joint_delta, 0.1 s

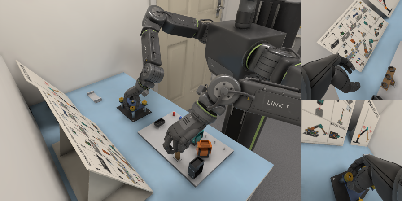R joints 111 5 -124 94 76 -76 124, 539 -14 53, 0 0 -100, 83 -56 0, 20, tips 5 25 103, 21 58 106, 5 56 105, -8 36 47, -18 36 42. L joints 105 83 -96 123 72 -68 43, 473 339 149, 0 0 -100, -100 0 0, 32, tips 13 -17 105, 20 -62 105, 5 -62 105, -9 -34 56, -18 -33 50. Torso joints 568. Base. Camera 634 655 557, -21 -79 -57, -96 29 -4

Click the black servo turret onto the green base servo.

R521504507503519494486525t507483501i499512500m500517500r500499503l500499502 L500500500501500499501501t500500500i500500500m500500500r500500500l500500500 B500500500
